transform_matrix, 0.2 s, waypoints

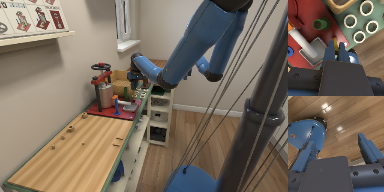R 323 -467 142, 0 0 -100, 0 -100 0, 94. L 581 -76 128, 23 -12 -97, -45 -89 0, 11. Base. Camera 27 688 557, 46 -75 -47, -85 -53 1
right matrix: 1.000 -0.001 0.001 0.323 -0.001 -1.000 0.000 -0.467 0.001 0.000 -1.000 0.142; gripper: 0.094
left matrix: 0.864 -0.447 0.232 0.581 -0.432 -0.895 -0.116 -0.076 0.259 0.000 -0.966 0.128; gripper: 0.011
base: 0.000 0.000 0.000

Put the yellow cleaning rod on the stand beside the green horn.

left matrix: 0.864 -0.447 0.234 0.580 -0.431 -0.895 -0.116 -0.075 0.261 -0.001 -0.965 0.125; gripper: 0.000
